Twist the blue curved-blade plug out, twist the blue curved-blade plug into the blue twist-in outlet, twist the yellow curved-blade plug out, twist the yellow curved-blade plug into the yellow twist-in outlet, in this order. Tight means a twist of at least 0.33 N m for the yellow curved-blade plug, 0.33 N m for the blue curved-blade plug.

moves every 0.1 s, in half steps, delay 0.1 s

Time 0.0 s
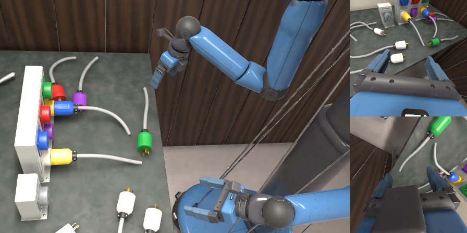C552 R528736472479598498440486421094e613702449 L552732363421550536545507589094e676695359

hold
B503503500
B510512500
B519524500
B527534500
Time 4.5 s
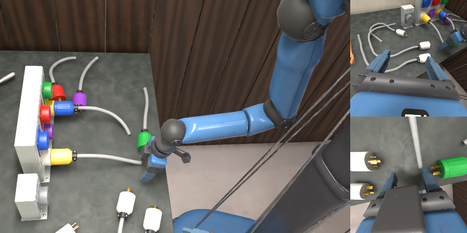C552 R519772402473596499495500600068e612700420 L540732326421550536545507589094e664695322

R500506504
hold
R500500500
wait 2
R498502510500502500500
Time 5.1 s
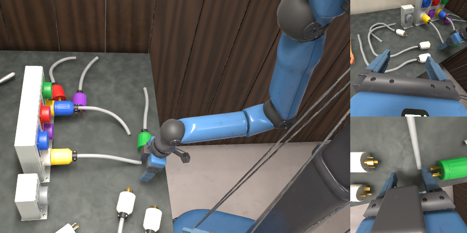C552 R519773403473596499495500600068e612700419 L540732326421550536545507589094e664695322

R497504521
R498502523
R499500522
R499500522
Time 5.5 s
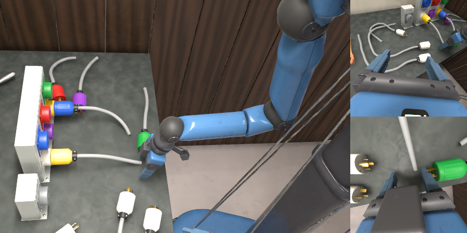C552 R519773406473596499496500600068e612700418 L540732326421550536545507589094e664695322

R499500521
R500500513
hold
hold
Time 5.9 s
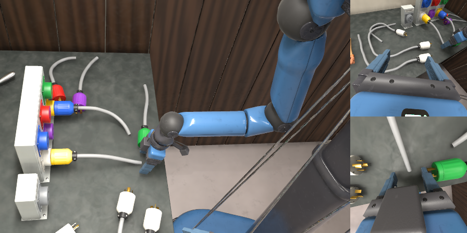C552 R519773410473596499496500600068e613700416 L540732326421550536545507589094e664695322

hold
R491482491
R480462485
R454456502501500497500
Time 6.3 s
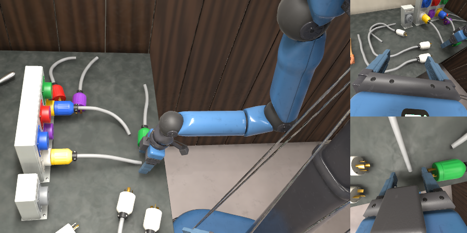C552 R517771409473596499496500600068e612700417 L540732326421550536545507589094e664695322

R431456523503500496500
R419460538502500495500
R417464545
R419466549501498497500
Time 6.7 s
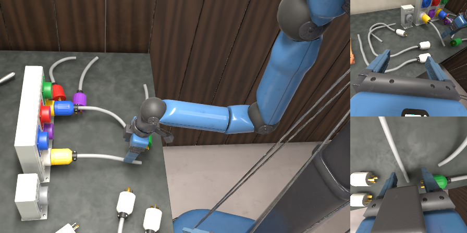C552 R502762415475597500496499600068e599702415 L540732326421550536545507589094e664695322

R420470551501498497500
R421474553501498497500
R420478555502496499500
R420482555502496499500
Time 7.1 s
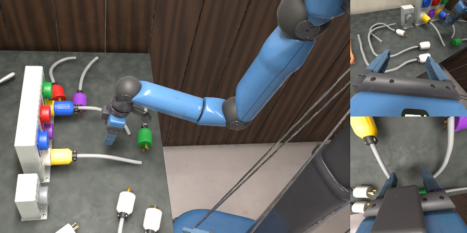C552 R485756426477597500494499600068e580702416 L540732326421550536545507589094e664695322

R420486555500496500500
R418490556498496501500
R419492558499494503500
R418494556500494504500
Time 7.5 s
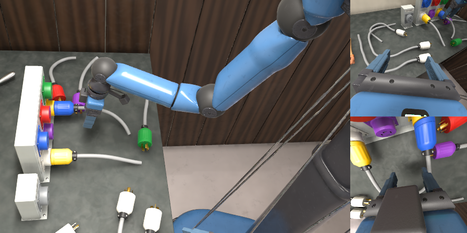C552 R467753439477597498490500600068e561697421 L540732326421550536545507589094e664695322

R421500553500494504500
R431516541500496504500
R443534529499496503500
R464540513
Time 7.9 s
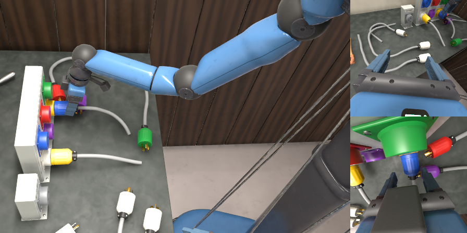C552 R450756449475597496486500599068e543688428 L540732326421550536545507589094e664695322

R483536501
R495526498
R499514498
R499504498
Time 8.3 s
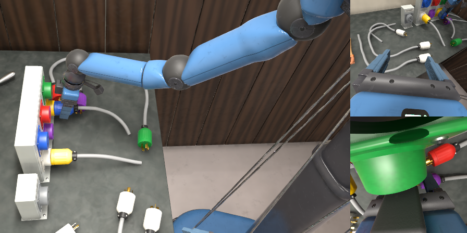C552 R447762450475597496485500599068e535682431 L540732326421550536545507589094e664695322

R499502498
hold
R500500500
hold
hold
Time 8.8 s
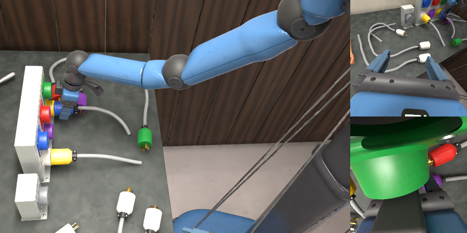C552 R446763450475597496485500599068e535682431 L540732326421550536545507589094e664695322

R502500499500500500460
R500500500500500500460
R500500500500500500460
hold
R500498500500500500460
R500498500500500500460
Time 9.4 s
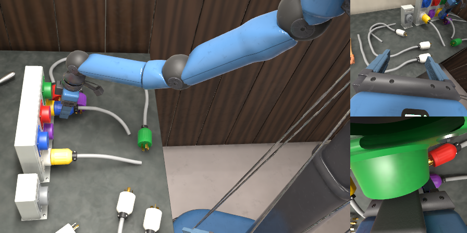C552 R446763450475597496485500599050e535682431 L540732326421550536545507589094e664695322

R500498500501500502490
R500498500501500502490
R501498502508500503490
R499498503524500504500
